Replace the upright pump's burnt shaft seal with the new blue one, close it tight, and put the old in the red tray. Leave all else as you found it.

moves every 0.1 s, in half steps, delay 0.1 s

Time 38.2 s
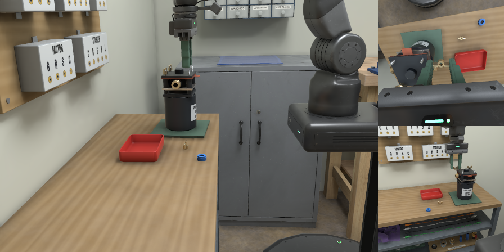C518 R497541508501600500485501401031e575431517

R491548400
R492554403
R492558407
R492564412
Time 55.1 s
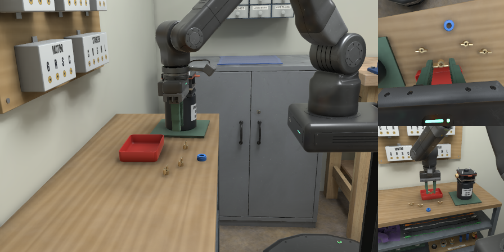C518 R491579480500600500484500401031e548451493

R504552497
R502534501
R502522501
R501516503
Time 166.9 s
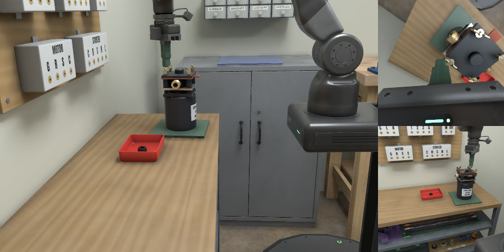C518 R485543553500600500559500419000e562436531

R532498438
R475500432
R437500469
R433500523
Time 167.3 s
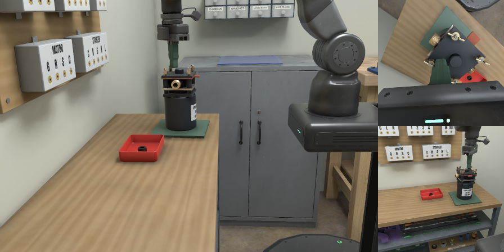C518 R482543543500600500559500419000e561436527

R469500563
R525500568
R565498531
R571498477
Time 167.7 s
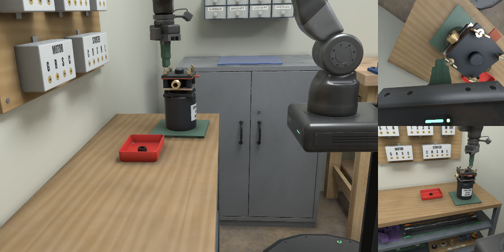C518 R487543552500600499559500419000e561436531

R534498439
R478500431
R438500468
R432502525
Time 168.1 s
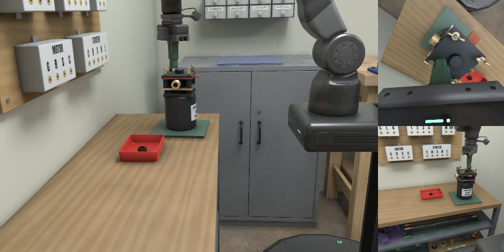C518 R483543542500600500559500419000e561436527

R471500564
R527500569
R565498531
R572498475
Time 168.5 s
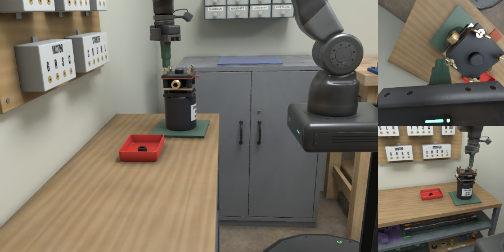C518 R487544552500600500559500419000e561436531

R533498436
R476498430
R443500461
R451500501
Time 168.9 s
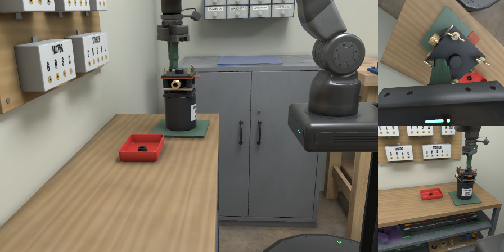C518 R483544542500600500559500419000e561436527

R469500532
R479498539
R482492531
R492482516
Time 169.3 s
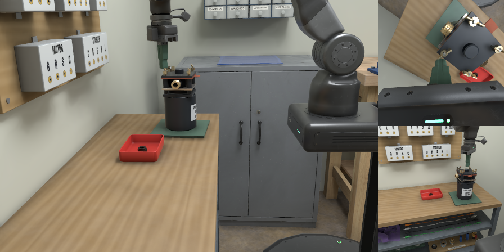C518 R478543548500600500559499419000e556439529

R497476496
R497480479
R493490459
R492496438
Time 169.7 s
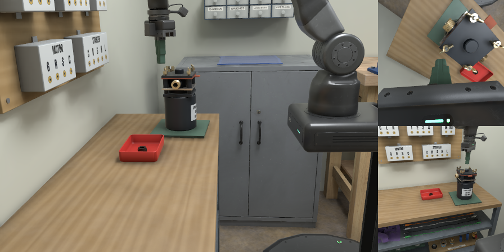C518 R477540544500600500559500419000e557438528

R493500432
R494502439
R496508458
R499516479
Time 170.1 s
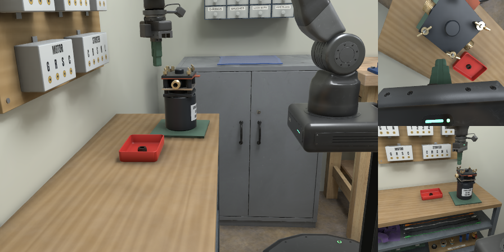C518 R475541531500600500559500419000e557439523

R501516494
hold
hold
hold
R532500525
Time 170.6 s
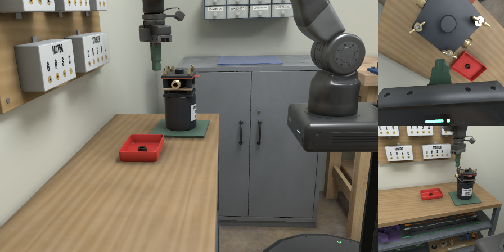C518 R475543531500600500559500419000e556439522

R560500540
R570498503
R554498453
R505500431
